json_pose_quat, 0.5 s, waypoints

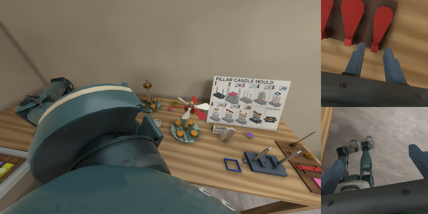R 411 -301 1296, 0 0 -100, 0 -100 0, 110. L -136 767 872, 1 -1 -100, -80 60 -1, 32. Base. Head 61 41. Camera 71 74 1356, 37 66 -65, 87 -49 0
{"right": {"position": [0.411, -0.301, 1.296], "rotation": [0.000, -1.000, 0.000, 0.000], "gripper": 0.110}, "left": {"position": [-0.136, 0.767, 0.872], "rotation": [0.001, -0.448, 0.894, -0.005], "gripper": 0.032}, "base": [0.000, 0.000, 0.000], "head": [1.061, 0.711]}

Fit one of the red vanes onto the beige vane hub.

{"left": {"position": [-0.136, 0.770, 0.848], "rotation": [0.001, -0.444, 0.896, -0.005], "gripper": 0.022}}
